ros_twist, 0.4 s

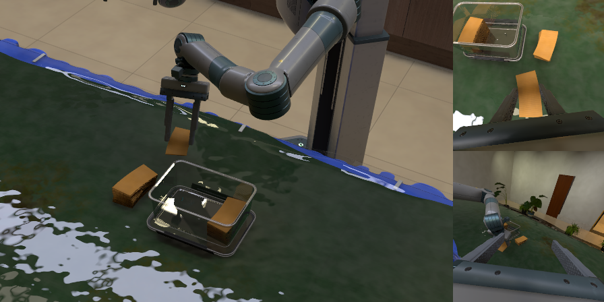R 616 7 1101, 24 93 -29, 97 -23 7, 128. L 551 316 817, 21 40 -89, 89 -46 0, 57. Camera 968 1912 2137, -25 -73 -64, -95 29 5

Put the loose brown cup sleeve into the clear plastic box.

right_twist: {linear: {x: -0.001, y: 0.000, z: 0.001}, angular: {x: 0.00, y: 0.00, z: 0.00}}
right_gripper: {position: 0.128}
left_twist: {linear: {x: 0.023, y: 0.137, z: 0.123}, angular: {x: 0.01, y: 0.00, z: -0.15}}
left_gripper: {position: 0.040}
